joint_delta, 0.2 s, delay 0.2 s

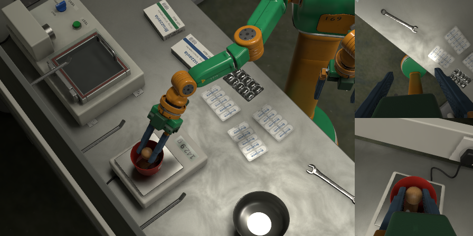R joints 96 14 102 42 96 46 149, 542 -497 130, 56 -38 -73, -55 -83 1, 31. L joints 128 -15 -111 33 135 -106 47, 381 -26 256, 0 0 -100, 0 -100 0, 80. Torso joints 837. Camera 1179 -299 1570, -46 -8 -88, -13 99 -2

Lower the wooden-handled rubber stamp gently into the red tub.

R493505506494505496492499 L497495499491499497497500
